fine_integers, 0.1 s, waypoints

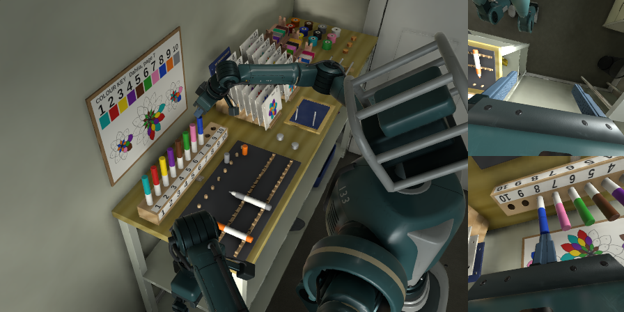R 651 -224 173, 51 0 -86, 0 100 1, 0. L 295 343 259, 0 0 -100, 0 100 0, 110. Base. Camera 61 661 1022, 33 -63 -70, -88 -47 0
65114,-22358,17253,66,26032,57,0,29462,34260,25913,-9,31410,-6,11000,0,0,0

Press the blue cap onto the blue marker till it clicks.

65032,-22403,15256,81,26098,89,22,29493,34248,25887,-4,31416,-2,11000,18,25,2
